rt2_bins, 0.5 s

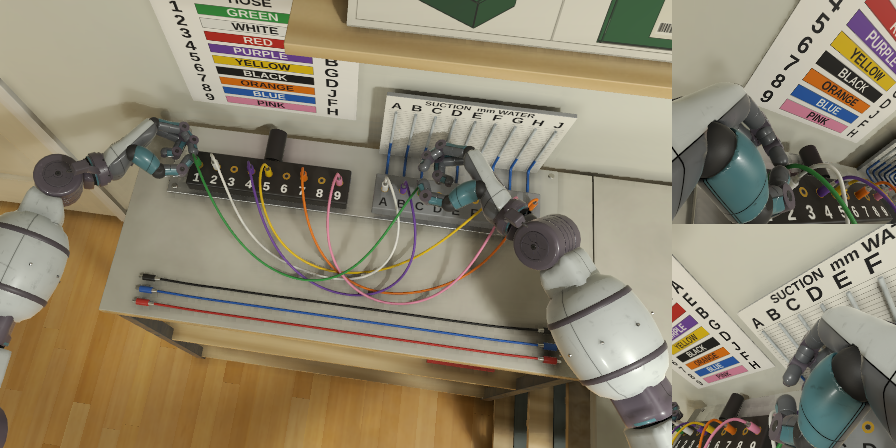R 938 -78 145, -1 92 -39, 100 1 0, 3, tips 24 42 133, 27 76 135, 9 54 93. L 942 355 79, 1 -92 -38, -100 -1 1, 0, tips 23 -48 134, 27 -67 136, 9 -54 88. Base. Camera 478 -9 1094, 34 6 -94, 16 -99 -1

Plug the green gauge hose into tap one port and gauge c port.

0 128 128 128 128 128 128 249 128 128 128 128 128 128 128 128 128 128 128 122 128 128 128 255 129 126 127 129 130 127 128 128 127 128 128 128
